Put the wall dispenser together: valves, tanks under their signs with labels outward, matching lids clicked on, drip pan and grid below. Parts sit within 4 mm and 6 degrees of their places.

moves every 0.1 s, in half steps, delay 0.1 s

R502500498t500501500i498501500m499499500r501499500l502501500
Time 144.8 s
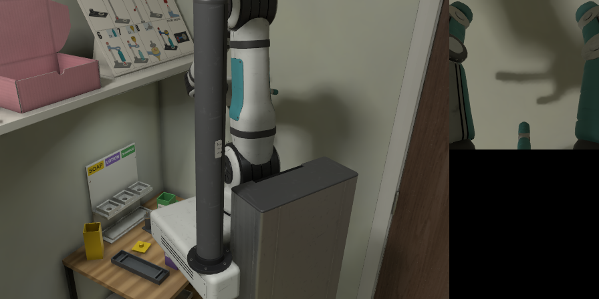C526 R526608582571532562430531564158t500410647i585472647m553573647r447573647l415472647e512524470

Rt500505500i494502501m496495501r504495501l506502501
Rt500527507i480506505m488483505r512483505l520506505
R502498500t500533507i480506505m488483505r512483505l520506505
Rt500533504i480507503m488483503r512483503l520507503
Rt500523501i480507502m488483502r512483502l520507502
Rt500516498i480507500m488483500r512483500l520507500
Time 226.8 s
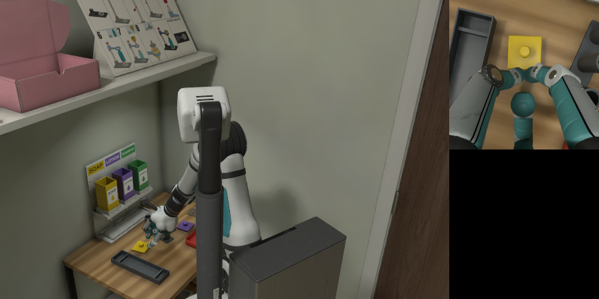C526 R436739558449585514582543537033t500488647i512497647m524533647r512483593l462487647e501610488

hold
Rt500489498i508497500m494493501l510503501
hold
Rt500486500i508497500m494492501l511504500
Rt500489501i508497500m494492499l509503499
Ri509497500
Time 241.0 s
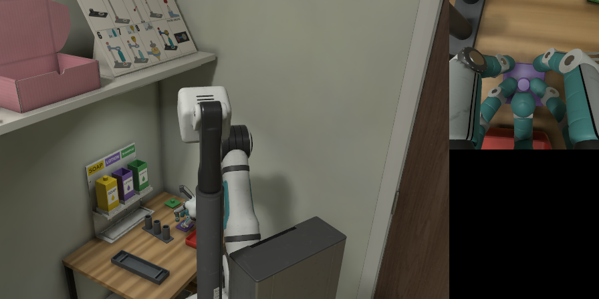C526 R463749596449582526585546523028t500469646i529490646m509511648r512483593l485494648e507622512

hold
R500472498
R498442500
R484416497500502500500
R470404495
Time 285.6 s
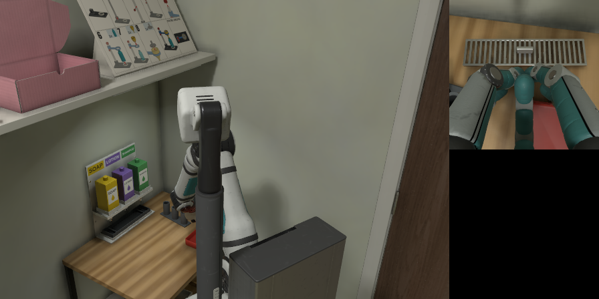C526 R483741600528569566532558425025t500487647i512496647m517523647r513483615l472491647e495618502

R503500503r500499494
R512504521r500499494
R521508544r500500494
R528514557r500500494
R530520560500500500500r500500494
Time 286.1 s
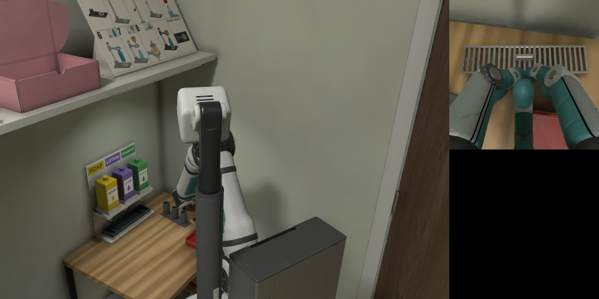C526 R485743604528569566532558425026t500487647i512496647m517523647r513482607l472491647e495620505

R521530542r500500494
R511534523r500501494
R506522510r500501494
Rr500501494
R500498498
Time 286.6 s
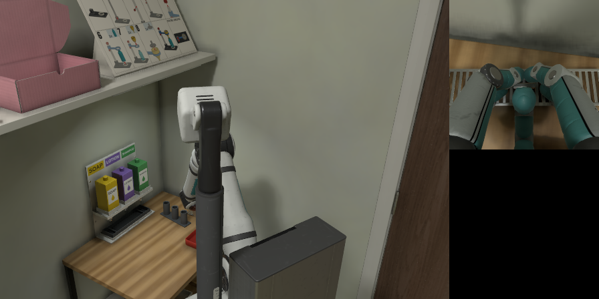C526 R490750615528569566532558425026t500487647i512496647m517523647r513483597l472491647e495626515

hold
hold
hold
Rt500505500i495501500m495493501l508503501
hold
Rm495493500l509503500
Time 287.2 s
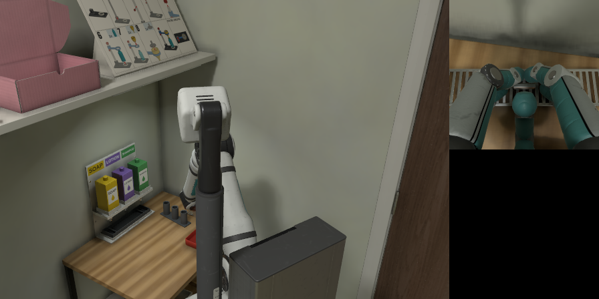C526 R489750614528569566532558425022t500489648i511497648m515520648r513483593l476492648e495626515

Rt500502499i497500499m497496499
Rm496495498l506502498
Rm494493496l508503496
Rm492491495l510504494
Rm491490493l512505493
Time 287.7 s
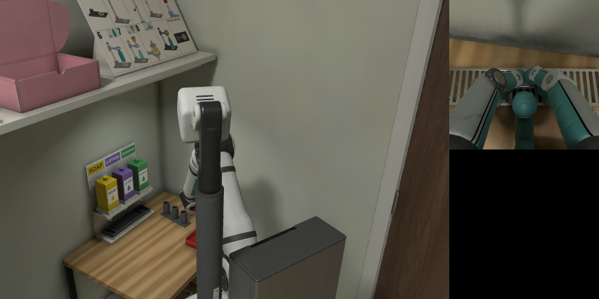C526 R489750614528569566532558425018t500491648i510498648m513516648r513483593l481493648e495626515

Rm489489492l513506492
Rm488489491l514507492
hold
hold
R502472498
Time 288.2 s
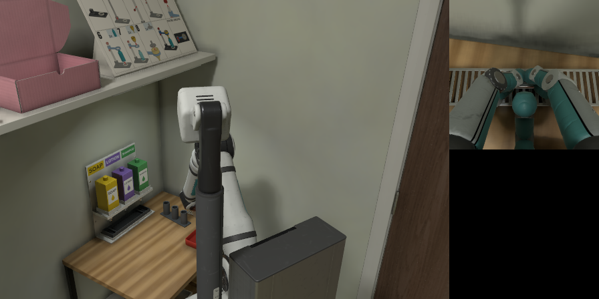C526 R489750614528569566532558425017t500490648i510498648m512515647r513483593l481493647e495626515

R500444498
R497420497
R491412494498496500500
R469432483495482505500
R445462471490466508500
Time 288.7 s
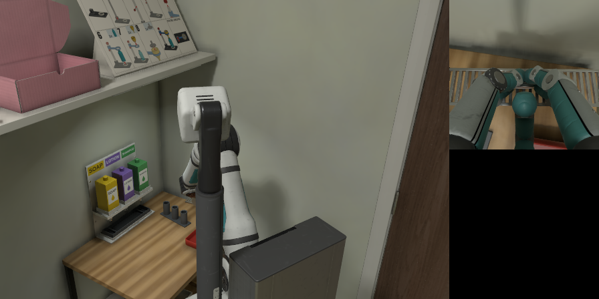C526 R486732613523571567536558426017t500490648i510498648m512515647r513483593l481493647e499617503

R430480466490452510500
R424486463489444514500
R430488464493444513500
R439490470499448512500
R445494471501452513500
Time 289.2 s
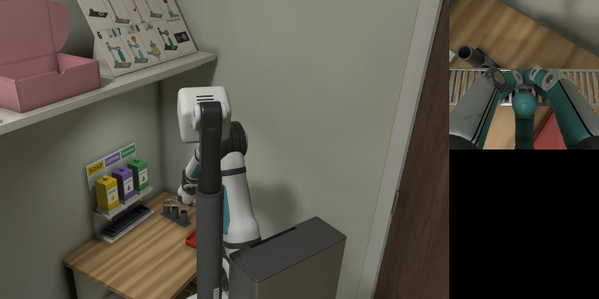C526 R466728604485576564561558446017t500490648i510498648m512515647r513483593l481493647e503612494

R458496476502464511500
R471498481505476507500
R478498487507482506500
R480498489507482506500
R480498489507482506500
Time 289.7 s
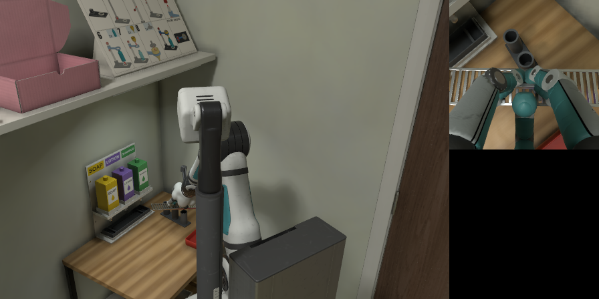C526 R457727600466572561568564463017t500490648i510498648m512515647r513483593l481493647e504612493

R480496487507482506500
R480496487505482505500
R460496479512470509500
R434494467525454516500
R417494459535448518500
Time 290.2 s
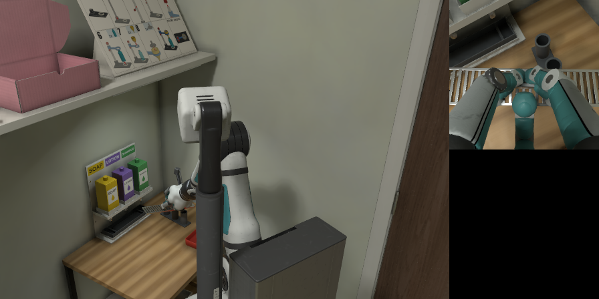C526 R445726594443560556569572492017t500490648i510498648m512515647r513483593l481493647e504612495

R415492459541452517500
R432504466533464516500
R456520478522476511500
R476526487513486505500
R487524493509492504500
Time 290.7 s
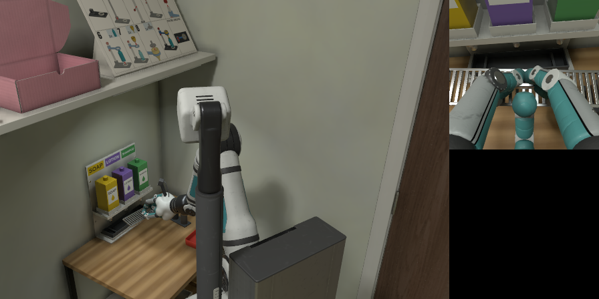C526 R428729587423540549558576530017t500490648i510498648m512516647r513483593l481493647e498618504

R484530500507494504500
R471544510505496503500
R464544515504496501500
R466534517502498500500
R477518513
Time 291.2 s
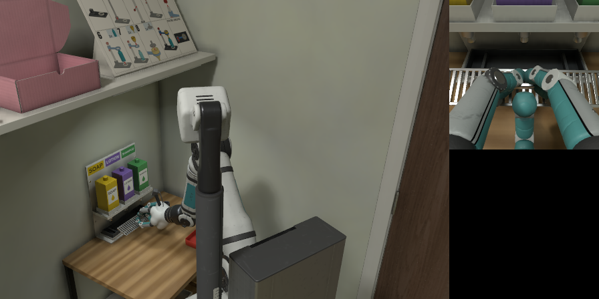C526 R420739589420536548555575536017t500490648i510498648m512516647r513483593l481493647e491627514

hold
hold
hold
R483506513502500498500
R464512525503498497500
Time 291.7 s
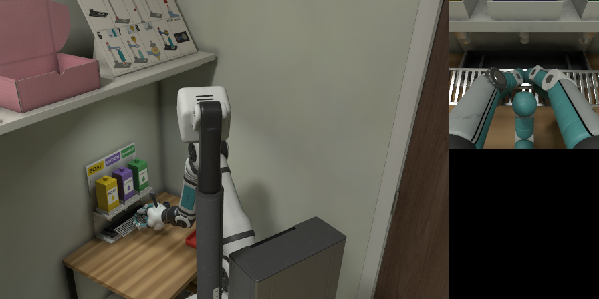C526 R418740590420536548555575536017t500490648i510498648m512516647r513483593l481493647e490628515

R459510526
R465504521502500502500
R474502517
R480506514500500500500
R484504509
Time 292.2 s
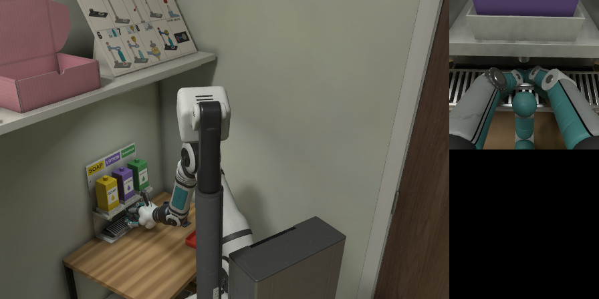C526 R408743597420535548555575537017t500490648i510498648m512515647r513483593l481492647e485634519

R484506507
R484504509
R483504511
R490502506
R500502500
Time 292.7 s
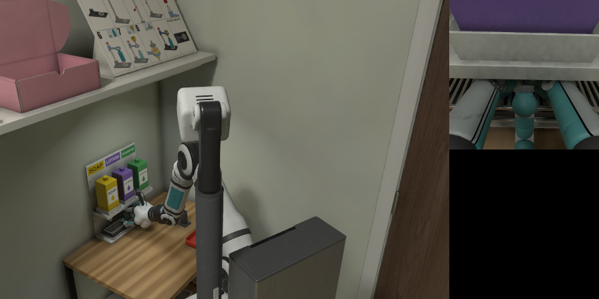C526 R404744599420536548556574537017t500490648i510498648m512515647r513483593l481492647e482637520

R504498499
R504498499
R504498499
hold
hold
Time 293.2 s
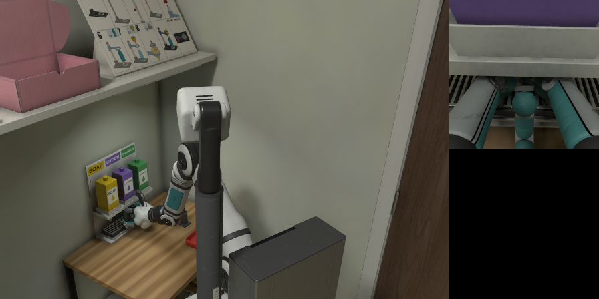C526 R404745599420536548556574537017t500490648i510498648m512515647r513483593l481492647e482637520

hold
Rm505507499l491497500
Rl492497499
Rm505507499l492497499
Rm505506501l494499500
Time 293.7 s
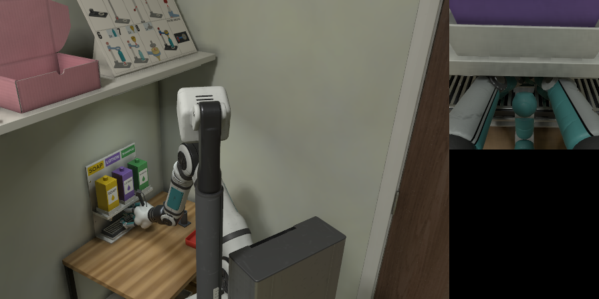C526 R404745599420536548555574537022t500490648i510498648m516521645r513483593l475490646e482637520

Rm501503501l498501501
Rm500501501
Rm499499501
Rm499499500l501501500
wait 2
R517490489
R533482481
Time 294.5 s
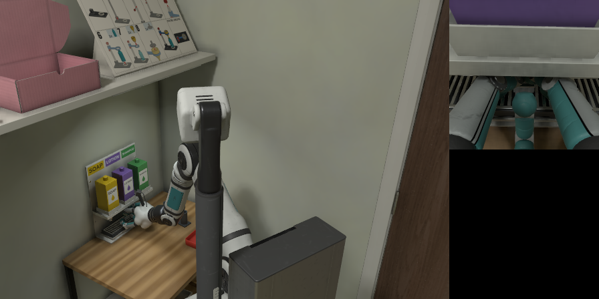C526 R404745599420536548555574537023t500490648i510498648m517523646r513483593l473491647e482637520

R549480472
R557484466498500500500
R550488468492500490500
R541488474488502481500
R533488479486502480500
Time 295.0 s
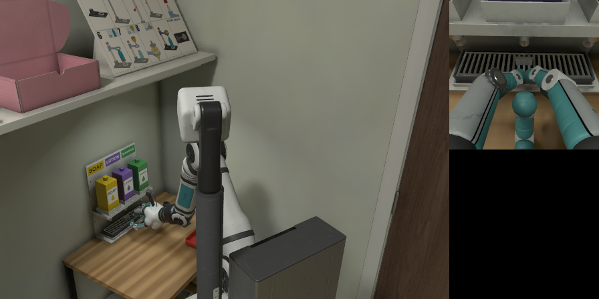C526 R418741591423544547561572533023t500490648i510498648m517523646r513483593l473491647e490627513

R529488482487500483500
R519494490492500488500
R507496497
hold
hold
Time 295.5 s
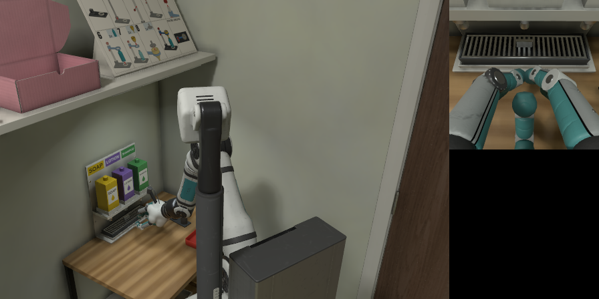C526 R422740588427553544567568528023t500490648i510498648m517523646r513483593l473491647e493623509

R521492509497502497500
R543486518493504492500
R558480525490506488500
R564480526487506483500
R561480528489508483500
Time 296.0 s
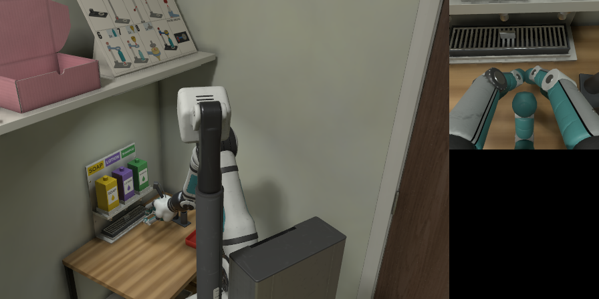C526 R431737592433560543573565522023t500490648i510498648m517523646r513483593l473491647e497620507

R554482524489508483500
R547484521489506485500
R545486518490506488500
R543486518492506488500
R543486518492506488500
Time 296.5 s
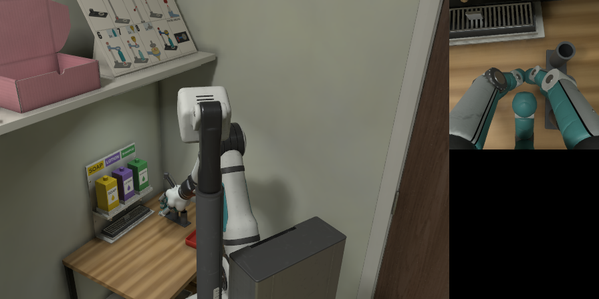C526 R446733599445574540583555511023t500490648i510498648m517523646r513483593l473491647e503617504

R545486520490504488500
R547486521490504488500
R545486518492506488500
R538488515494504490500
R523492509
